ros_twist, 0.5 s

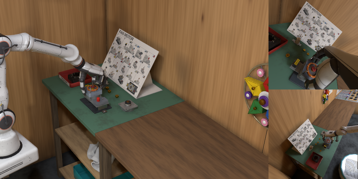R 626 15 89, 2 0 -100, 98 -17 2, 81, tips 21 13 177, 34 115 178, 10 115 178, -15 61 79, -31 59 72. Camera -600 -1577 1217, 61 62 -49, 72 -69 2

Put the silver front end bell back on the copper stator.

twist: {linear: {x: 0.001, y: -0.001, z: 0.099}, angular: {x: 0.00, y: 0.00, z: 0.00}}
gripper: {position: 0.101}
thumb: {thumb_x: 0.000, thumb_y: -0.016, thumb_z: 0.000}
index: {index_x: 0.000, index_y: 0.023, index_z: 0.000}
middle: {middle_x: -0.001, middle_y: 0.023, middle_z: 0.000}
ring: {ring_x: 0.001, ring_y: -0.008, ring_z: 0.023}
little: {little_x: 0.001, little_y: -0.006, little_z: 0.017}
